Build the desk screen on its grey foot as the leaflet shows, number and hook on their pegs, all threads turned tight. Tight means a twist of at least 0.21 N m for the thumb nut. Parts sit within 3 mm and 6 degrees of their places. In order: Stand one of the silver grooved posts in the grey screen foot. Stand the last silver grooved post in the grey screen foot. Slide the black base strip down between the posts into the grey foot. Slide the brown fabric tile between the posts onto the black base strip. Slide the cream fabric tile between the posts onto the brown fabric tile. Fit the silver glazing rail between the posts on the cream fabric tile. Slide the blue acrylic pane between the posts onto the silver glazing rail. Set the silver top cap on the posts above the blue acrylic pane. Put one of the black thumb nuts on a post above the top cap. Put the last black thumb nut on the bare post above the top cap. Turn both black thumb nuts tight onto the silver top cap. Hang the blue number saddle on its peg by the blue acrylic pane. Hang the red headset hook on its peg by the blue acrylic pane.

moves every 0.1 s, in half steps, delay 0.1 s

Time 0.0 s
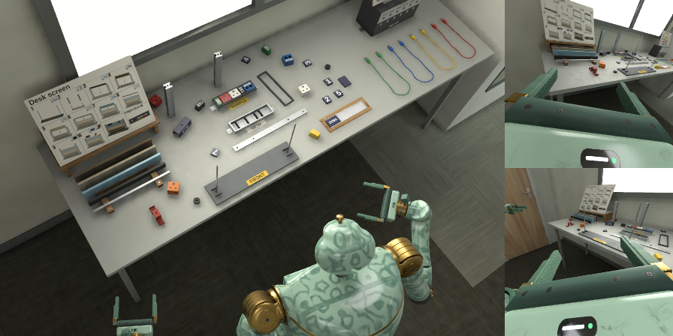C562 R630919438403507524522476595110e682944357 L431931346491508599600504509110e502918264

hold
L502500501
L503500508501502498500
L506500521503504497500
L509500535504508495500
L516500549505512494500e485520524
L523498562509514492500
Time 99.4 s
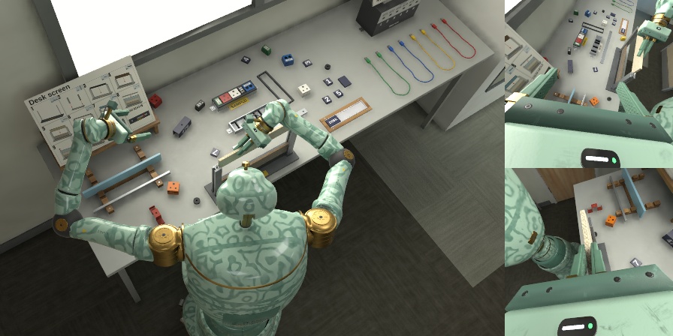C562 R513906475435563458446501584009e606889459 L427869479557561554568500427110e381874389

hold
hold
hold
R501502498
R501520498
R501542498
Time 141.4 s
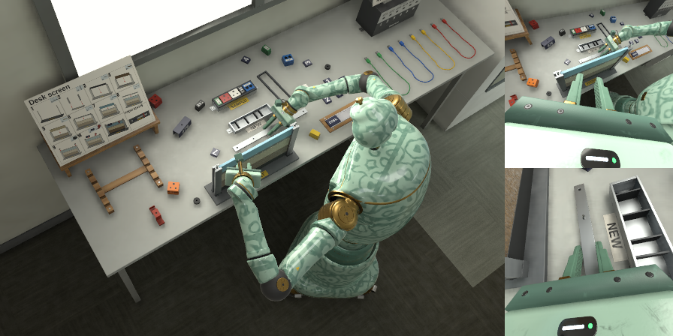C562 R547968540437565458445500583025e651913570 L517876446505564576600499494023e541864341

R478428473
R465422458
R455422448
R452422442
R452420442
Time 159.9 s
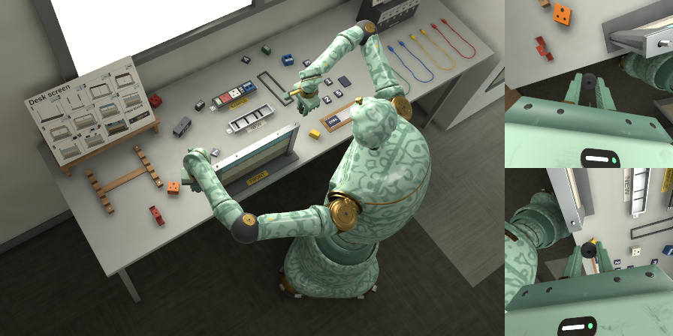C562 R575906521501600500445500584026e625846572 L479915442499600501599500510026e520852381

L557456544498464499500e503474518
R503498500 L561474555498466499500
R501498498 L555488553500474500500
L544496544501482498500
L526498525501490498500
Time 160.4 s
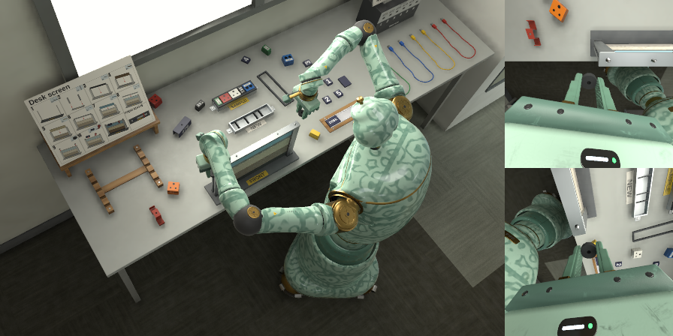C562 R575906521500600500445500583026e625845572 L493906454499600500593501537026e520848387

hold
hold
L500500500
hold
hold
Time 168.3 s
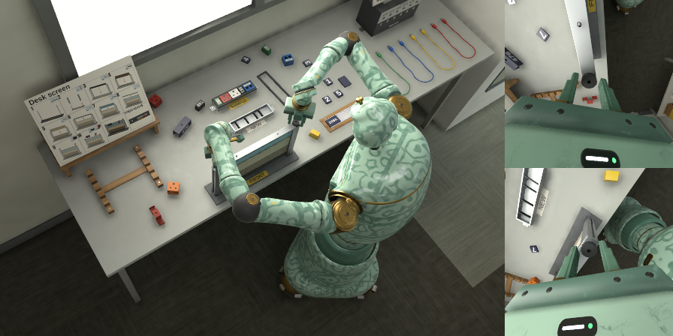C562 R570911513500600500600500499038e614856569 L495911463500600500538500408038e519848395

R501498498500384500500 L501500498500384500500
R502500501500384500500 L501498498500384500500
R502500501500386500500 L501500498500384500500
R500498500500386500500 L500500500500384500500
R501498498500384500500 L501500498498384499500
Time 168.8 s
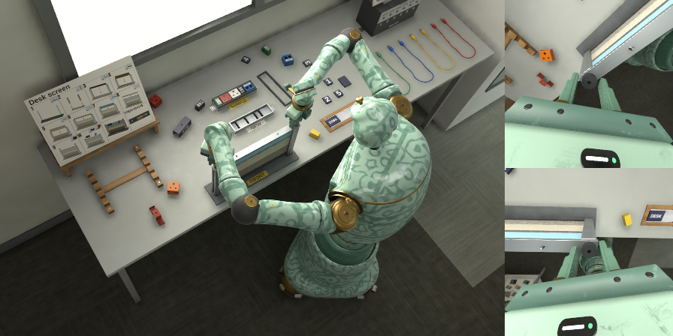C562 R570911513500600500552500585038e615852569 L495911463500600500599500487038e518850394

R501498498499382502500 L501498498500384500500
R503500500498384499500 L502498501500386500500
R502498501500386500500 L503500500500384500500
R500498500500386500500 L500498500500384500500
R501498498500384500500 L501500498500384500500
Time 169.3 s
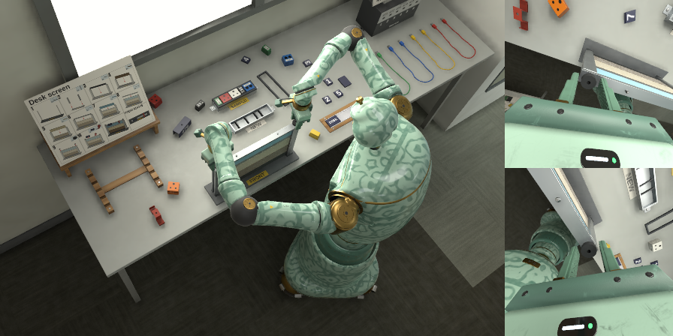C562 R570910513500600500452500587038e616848568 L495911463500600500561500579038e517853394

R500500500498384499500 L500500500500386500500
R500500500498384499500 L501500498498384499500
R500498500500386500500 L500498500498384499500
R503498500500386500500 L503498500500386500500e498508499
R503500500498384499500 L501498498500386500500
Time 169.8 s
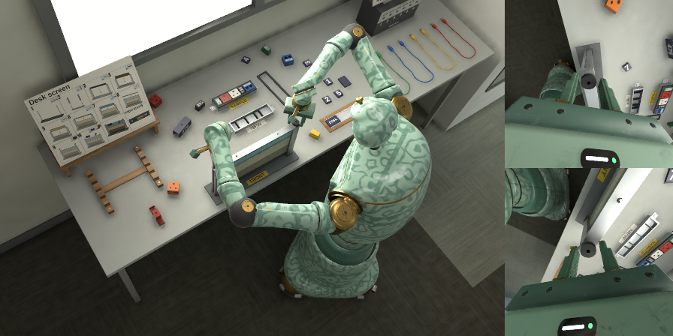C562 R570910513500600500400500502038e616844567 L495911463500600500462500593038e517856394

R501500498498384499500 L501500498500384500500
R500498500500384500500 L500500500500384500500
R500498500500384500500 L500500500500384500500
R503498500498384499500 L501498498501384498500
R501500498498384499500 L501498498501384498500
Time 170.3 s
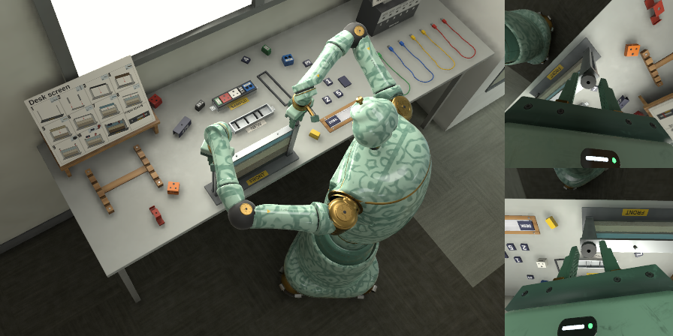C562 R570910513500600500448500415038e616842566 L495911463500600501401500514038e516859393

R500500500500384500500 L501500498498384499500
R500500500500392500500 L500500500498392499500
R503498500500432500500 L502500501500432500500
R501498498500474500500 L503498500500472500500
R501498498500496500500
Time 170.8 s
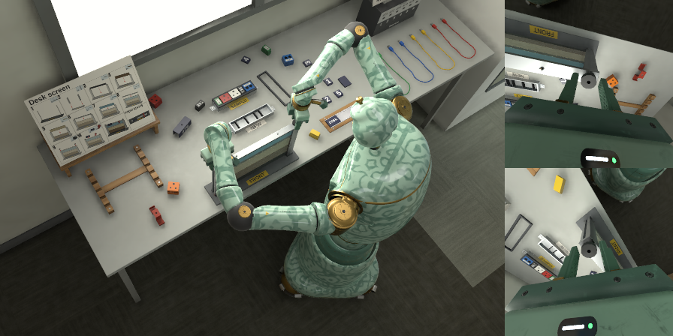C562 R570910513500600500518500402038e617841565 L495911463500600500417500444038e516862394

hold
R500500500500508500462 L500500500500510500462
R500500500500546500500 L500500500500548500500
R500498500500588500500e500500500 L500500500500588500500
R500498500500612500500 L500500500502610501500
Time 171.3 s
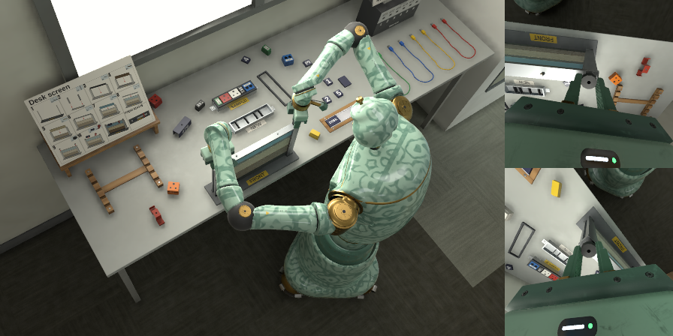C562 R570910513500600500487500401026e616841565 L495911463500600500404500473027e516861394

R501498498502616501500 L500500500502616501500
R501498498502616501500 L500500500500616500500
R501498498500616500500 L500500500502616501500
R501498498500616500500 L500500500502616501500
R501498498500616500500 L500500500502616501500
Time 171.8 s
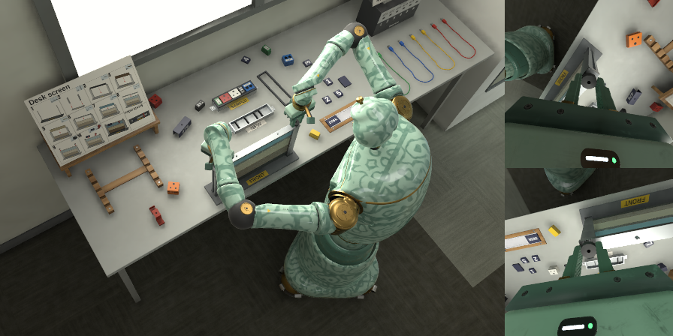C562 R570911513500600500407500462026e616843567 L495911463501600500429500570027e517857394

R501498498501614498500 L500500500502616501500
R501498498501616498500 L500500500502616501500
R501498498500616500500 L500500500502616501500
R501498498500616500500e499508502 L500500500502616501500
R501498498501614498500 L500500500503614503500
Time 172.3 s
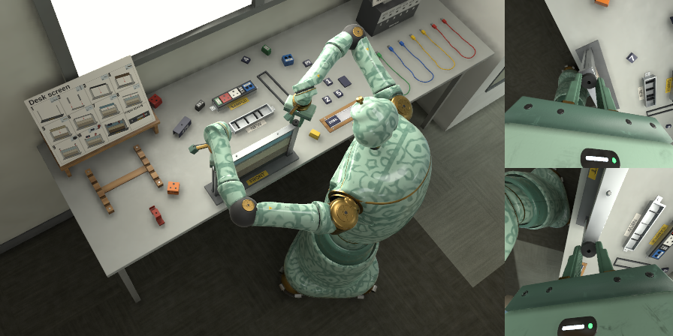C562 R570911513500600500421500561026e616847568 L495911463501600499525501597027e517854394

R501498498501614498500 L500500500504614501500
R500498500500616500500 L500500500503616500500
R500498500502618501500 L500500500503618500500
R500498500502616501500 L500500500503616500500
R498500499500616500500 L500500500500616500500
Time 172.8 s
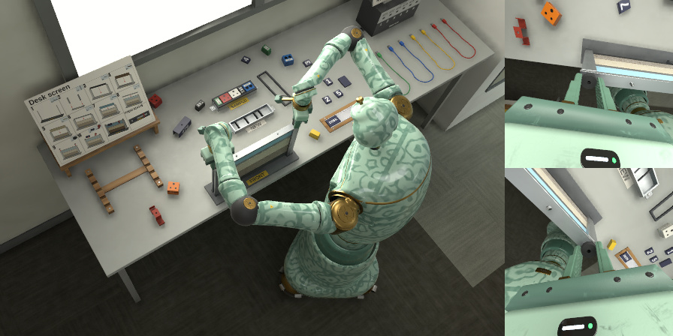C562 R570911513500600500513500599025e615850568 L495911463500600500596500527027e518851394

R498500499500616500500 L500500500500616500500
R500498500502616501500e496510499 L502500501500616500500
R500498500502616501500 L502500501500616500500
R500498500501614498500 L502500501503614500500
R498498499501616498500 L502500501503616500500
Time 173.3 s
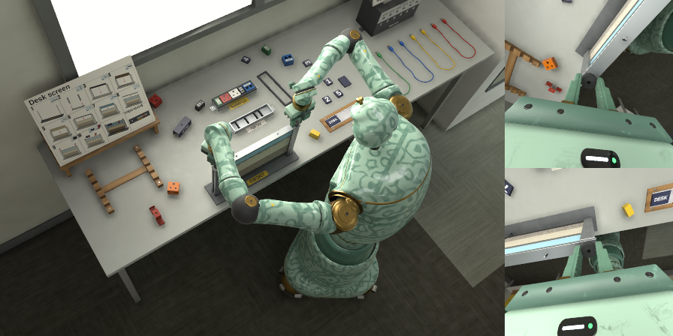C562 R570911513500600499592500539025e615855569 L495911463500600500572500431027e518849395

R498498499501616498500 L500500500500616500500
R500498497502614501500 L500500500502616501500
R500498497500616500500 L502500501502616501500
R501498498500616500500 L502500501502616501500
R501498498500608500500e497514500 L502500501502608501500
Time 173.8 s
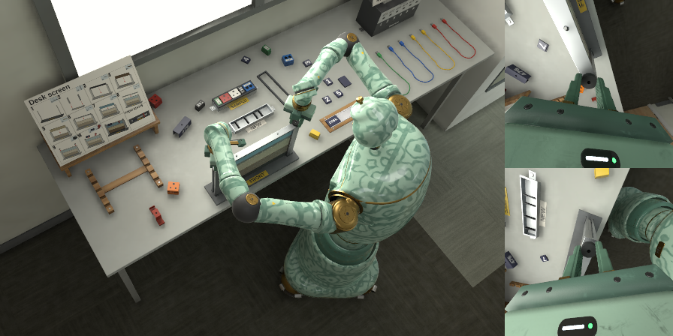C562 R570911513500600500580500440025e614860570 L495911463500600500477500403027e519847395

R500498497500570500500 L502500501502570501500
R500498497500528500500 L500500500502528501500
hold
hold
R500498500500452500513 L502500501501454498511
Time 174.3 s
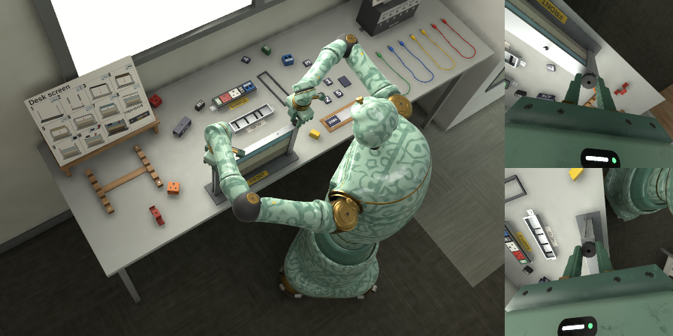C562 R570911513500600500557500418025e613861570 L495911463500600500448500415027e519847395

R500498500500406500500 L502500501501408498500
R502500501500384500500 L500500500500384500500e499504502
R503500500500384500500 L500500500500384500500
R503500500498384499500 L502498501500384500500
R500498500500384500500 L501498498500384500500
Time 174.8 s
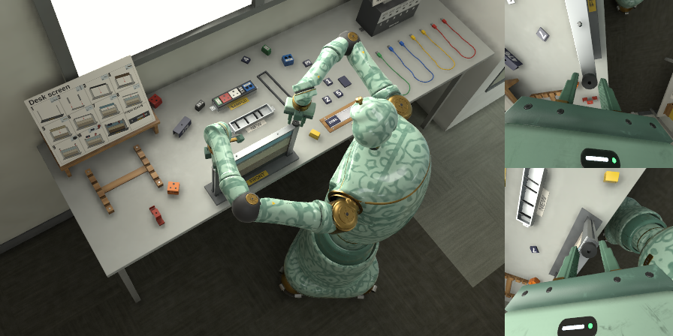C562 R570911513500600500600500499038e614856570 L495911463500600500538500408038e519848395

R500498500500384500500 L501500498500384500500
R501498498500384500500 L501500498500384500500
R503500500500386500500 L501498498500384500500
R503500500500384500500 L500498500500384500500
R502498501498384499500 L500498500500384500500
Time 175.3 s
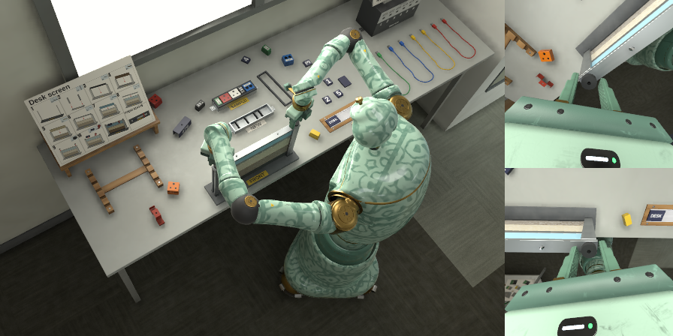C562 R570911513500600500552500586038e615852569 L495911463500600500599500486038e518850394

R500498500498384499500 L501500498500384500500
R500500500500384500500 L501500498500384500500
R501500498499384502500 L501500498500384500500
R501498498500386500500 L500498500500386500500e499504502
R500498500500384500500 L502498501498384499500
